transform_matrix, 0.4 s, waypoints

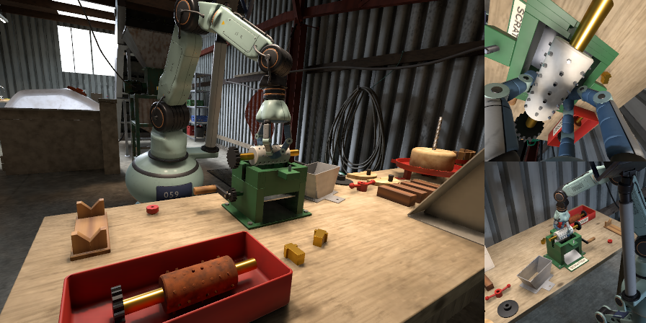R 437 170 180, 9 -2 -100, 100 1 9, 36, tips 0 -55 146, 5 10 142, -6 10 142. Base. Camera 996 -246 314, -85 48 -22, 49 87 5
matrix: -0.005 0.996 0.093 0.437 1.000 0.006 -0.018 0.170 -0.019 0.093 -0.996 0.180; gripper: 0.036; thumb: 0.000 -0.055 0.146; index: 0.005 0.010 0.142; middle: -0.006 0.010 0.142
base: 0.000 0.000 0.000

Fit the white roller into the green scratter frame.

matrix: -0.005 0.996 0.088 0.436 1.000 0.007 -0.018 0.170 -0.019 0.088 -0.996 0.172; gripper: 0.021; thumb: 0.000 -0.009 0.132; index: -0.025 -0.014 0.109; middle: 0.025 -0.014 0.108
